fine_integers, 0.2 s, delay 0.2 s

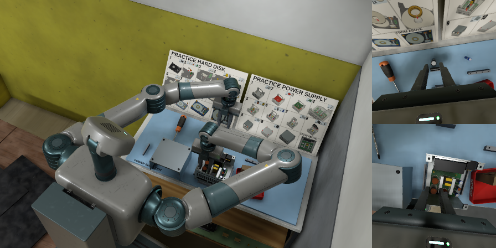R 473 -172 76, 0 -1 -100, 13 -99 1, 32. L 717 -140 105, 0 0 -100, 14 -99 0, 36. Base. Camera -365 -507 1496, 55 29 -78, 51 -86 4
47257,-17170,7558,31295,2005,-55,3203,71705,-13958,10514,-31318,-2160,-5,3584,0,0,0

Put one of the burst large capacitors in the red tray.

47300,-17106,6567,31310,2015,-12,3203,71699,-13959,10520,-31319,-2162,-5,3584,-5,0,-2
